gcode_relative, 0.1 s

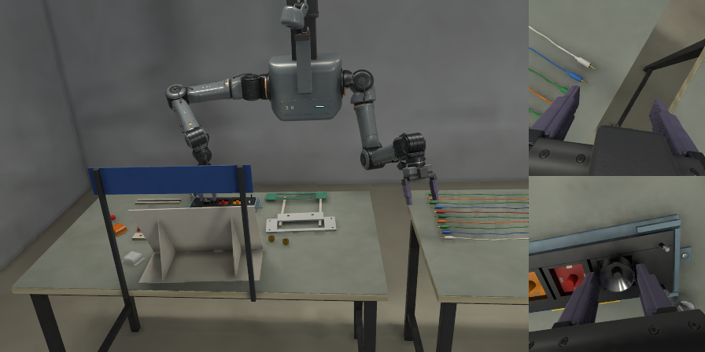R 322 -436 51, 0 0 -100, 0 -100 0, 50. L 553 435 150, 39 15 -91, 34 -94 0, 94. Base. Camera 2129 103 958, -90 -14 -40, -12 99 -7

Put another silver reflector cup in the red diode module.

T1 G91 G1 X-9.1 Y-9.2 Z13.8
